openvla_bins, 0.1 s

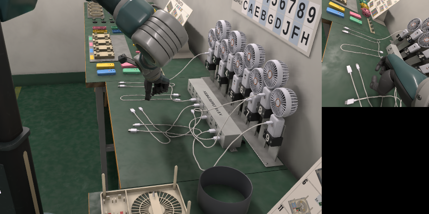R -35 -34 1218, -11 85 52, 39 -45 81, 6, tips 18 32 107, 18 62 108, 6 43 74, -10 41 66, -21 39 60. Base. Camera 1470, 4 -86 -51

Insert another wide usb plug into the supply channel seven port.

126 134 122 128 122 124 16 128 128 128 128 128 128 128 128 128 128 128 128 128 128 128 128 128 128
